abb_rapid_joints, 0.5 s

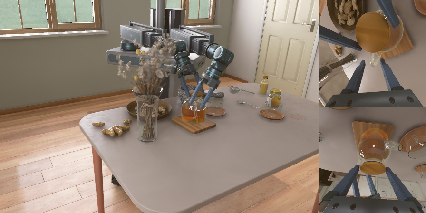R joints -52 62 95 5 -54 -9, 463 396 152, 30 52 -80, -87 50 0, 80. L joints 39 74 65 27 -91 -7, 536 424 129, 27 -36 -89, -47 76 -45, 46. Torso joints 604. Camera 1654 698 584, -86 -35 -38, -38 92 2
T_ROB_R: MoveAbsJ [-52.4,62.4,94.8,5.4,-53.5,-9.5], vmax, fine, tool0;
T_ROB_R: g_MoveTo 80.0;
T_ROB_L: MoveAbsJ [38.8,74.4,64.9,26.7,-90.6,-6.5], vmax, fine, tool0;
T_ROB_L: g_MoveTo 45.6;
Set_torso [603.9];

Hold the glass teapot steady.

T_ROB_R: MoveAbsJ [-52.4,62.0,94.3,5.5,-53.4,-9.5], vmax, fine, tool0;
T_ROB_L: MoveAbsJ [38.8,74.2,64.7,26.8,-90.6,-6.5], vmax, fine, tool0;
Set_torso [623.8];
